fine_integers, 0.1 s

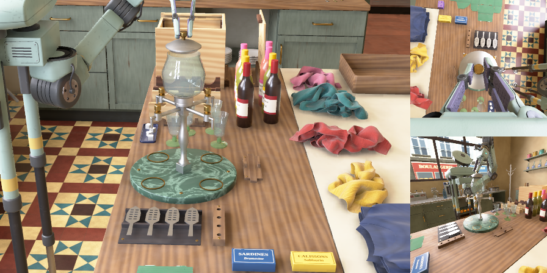R 601 -55 448, 3 -49 -87, -100 -8 1, 20. Base. Camera 671 -1638 858, 0 91 -42, 100 1 2
60131,-5512,44803,20137,-18543,5268,2008,0,0,0

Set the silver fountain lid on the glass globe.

60173,-5507,43778,20102,-18666,5155,16,-1,-13,-1
